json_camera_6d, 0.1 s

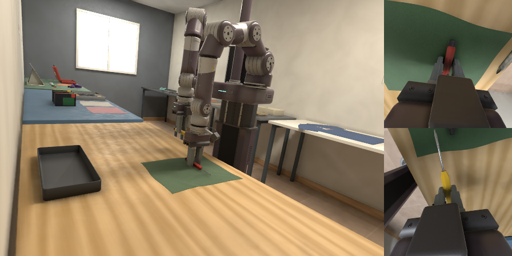R -49 9 1043, -12 97 21, -82 2 -57, 18. L 8 137 911, -12 97 21, 82 -2 57, 26. Base. Camera 1145, 12 -97 -22
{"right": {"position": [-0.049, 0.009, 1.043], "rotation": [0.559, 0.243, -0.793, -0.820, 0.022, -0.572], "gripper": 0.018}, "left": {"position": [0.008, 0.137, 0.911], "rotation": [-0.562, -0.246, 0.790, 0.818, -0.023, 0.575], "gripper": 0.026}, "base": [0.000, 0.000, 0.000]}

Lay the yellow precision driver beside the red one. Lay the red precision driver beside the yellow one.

{"right": {"position": [-0.049, 0.009, 1.043], "rotation": [0.559, 0.243, -0.793, -0.820, 0.022, -0.572], "gripper": 0.009}, "left": {"position": [0.009, 0.129, 0.909], "rotation": [-0.562, -0.246, 0.790, 0.818, -0.023, 0.575], "gripper": 0.033}, "base": [0.000, 0.000, 0.000]}
